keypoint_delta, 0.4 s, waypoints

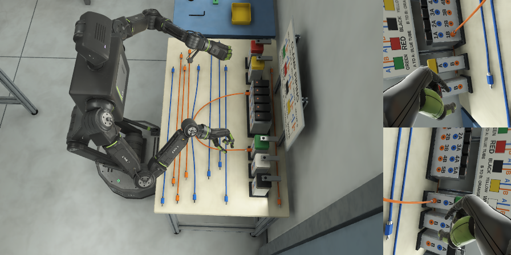R 146 1468 569, 49 64 -59, 77 -1 64, 13, tips 15 27 124, 15 67 126, 6 44 74, -10 40 66, -22 40 59. L 162 1471 1098, 53 64 57, -73 0 68, 13, tips 15 -27 125, 15 -67 125, 7 -43 74, -10 -40 66, -21 -39 59. Base. Camera 1607, -1 91 42, 100 1 0

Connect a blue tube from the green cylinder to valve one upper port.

R512514504419495471441494446t500500500i500500500m500500500r500500500l501500500 L514513588423496530438495556t500500500i500499500m500500500r500500500l500500500 B500500500
